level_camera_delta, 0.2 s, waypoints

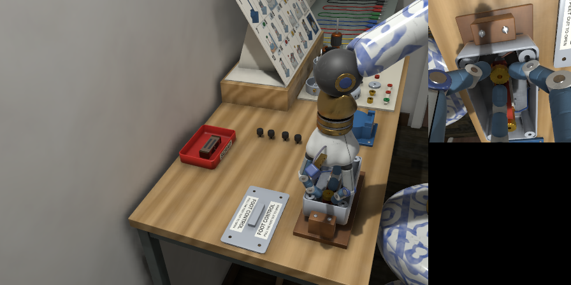R 167 557 579, 0 100 -1, -44 1 90, 23, tips 0 -20 147, 17 11 146, -17 10 146. Base. Camera 638, -6 59 81, 100 10 0

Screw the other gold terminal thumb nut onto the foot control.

R500500500500500500480t500505498i496497498m504497498 B500500500
